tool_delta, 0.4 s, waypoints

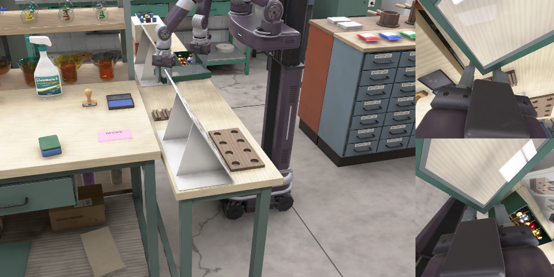R -23 742 2046, 1 100 1, -95 0 30, 42. L -183 738 1839, -1 100 -1, 95 1 -32, 42. Base. Camera 841, 1 49 87, 100 -2 0

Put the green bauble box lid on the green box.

R462537470500500467499 L538544473498501467499
